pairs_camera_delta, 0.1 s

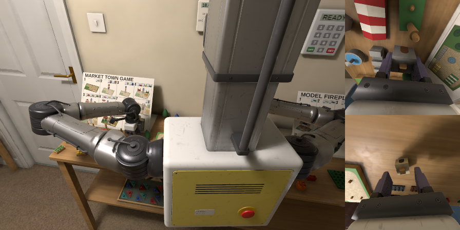R 385 94 958, -2 83 56, 99 -5 11, 54. L -195 108 973, -1 83 56, 21 -55 81, 45. Base. Camera 676, 1 -83 -56

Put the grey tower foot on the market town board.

R: position x=+0 y=+0 z=+0 | L: position x=+0 y=-7 z=-5 grip=-10
